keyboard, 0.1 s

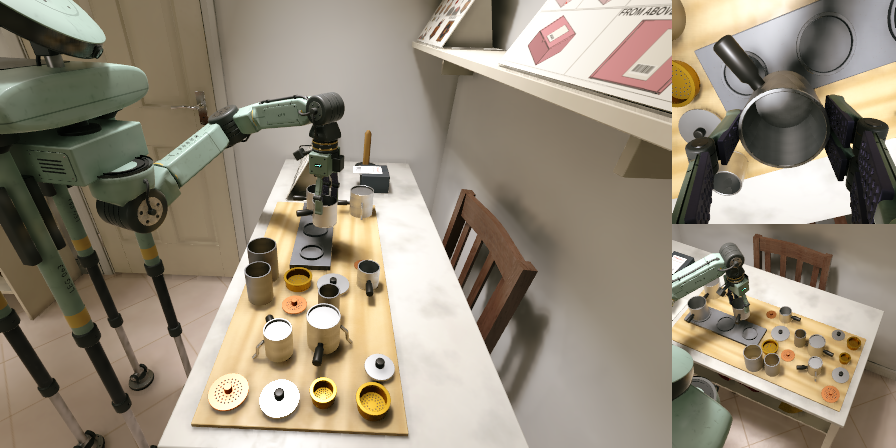R -20 422 810, 0 100 0, 37 0 93, 66. Base. Camera 584, 1 52 86, 100 -3 0

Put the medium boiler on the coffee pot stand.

> a7 f10 w18 e5 x10
